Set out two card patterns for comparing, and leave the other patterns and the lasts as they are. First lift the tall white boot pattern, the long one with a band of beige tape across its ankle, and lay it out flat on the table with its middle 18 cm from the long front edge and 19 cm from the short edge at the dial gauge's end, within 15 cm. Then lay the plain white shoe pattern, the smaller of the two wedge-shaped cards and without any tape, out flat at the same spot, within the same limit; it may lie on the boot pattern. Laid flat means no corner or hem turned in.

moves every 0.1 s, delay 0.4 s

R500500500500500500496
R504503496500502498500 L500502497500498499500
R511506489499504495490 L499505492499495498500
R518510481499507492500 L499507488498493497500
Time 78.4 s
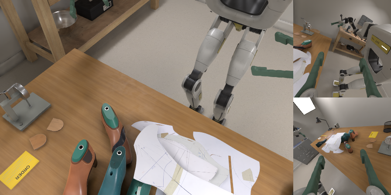C552 R445641467527540412405526483124e464637592 L585628390434530569562471573124e701629371

R524513474498510490493 L499510484498490496500
R528514470497511488500 L499512481498488495500
R530515469497512487493 L499513479498487495500
R531517468498513487500 L499514477497486495500
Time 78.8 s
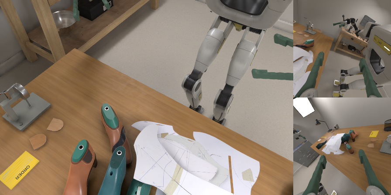C552 R448643463525538411406530486114e465640591 L585629388431532565558471576124e702628371

R531517468498513487493 L499515477497486495500
R531517468497513486500e519539478 L499515477497486494500
R530517467497513486493e523543472 L499514476497486494500
R530517467498513487500e528545468 L499514476497485495500
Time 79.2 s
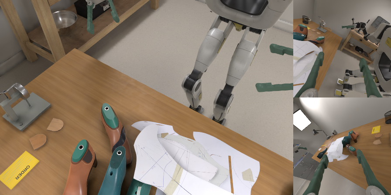C552 R460649450516531406411546501100e470652588 L584634380423539551542470586124e707627374

R531518468498512487493e535545465 L500514477497485495500
R532518468498512487500e544547463 L500514478497486494500
R531517468498512486493e548542465 L500514477497486494500
R530516468497512487500e547533471 L499514477497486494500
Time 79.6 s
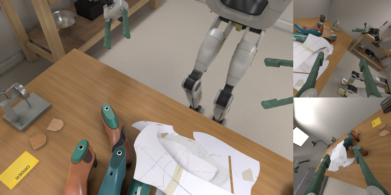C552 R472656436503526403424563514086e477668579 L583641370418548533521471594124e711625376

R529517469498512487500e551528475 L500514477497486495500
R528518471498512488493e557525474 L500513479497487495500
R527516473498512489500e562521473 L500513480498488495500
R525516474498511489493e562516471 L500512481498488495500
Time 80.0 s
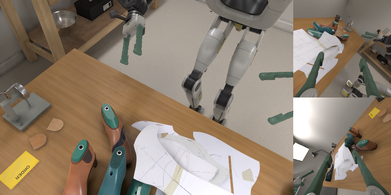C552 R485664422491523403442578524073e494687563 L583647360418555513498475597124e713624378

R525516473498511489500e558510469 L500511480497488495500
R525516474498511489500e548505468 L500511481497488495500
R517511483499508493500e523502477 L500508487498491497500
R506505493500504497500e496500490 L500503495
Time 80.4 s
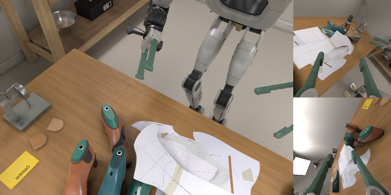C552 R497671409478522405461587529063e517698551 L583653351421561496478479595124e711625377

Re481499497
R499500500500501500493e479499498 L499500500500500499500
R508505490499504496500e502501485 L500505493499496498500
R520513478499508491500e536501471 L500511484499490496500
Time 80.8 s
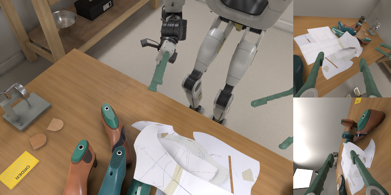C552 R506676399470524408477592531059e534700538 L583656344426565483464483592124e708627375

R520511479499508492500e532500472 L501510485499491496500
R510505490e500498484
R501501499500501499500e476499492 L499500500
Re469498494 L498499501
